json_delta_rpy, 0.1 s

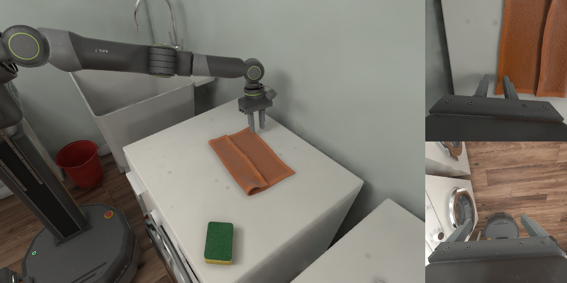R 599 27 99, 0 0 -100, 0 -100 0, 110. L 388 796 32, 25 -4 -97, -14 -99 0, 30. Camera 917 279 627, -63 39 -67, 56 83 -5

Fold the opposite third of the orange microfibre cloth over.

{"left": {"position": {"x": -0.1, "y": -0.8, "z": -5.8}}}
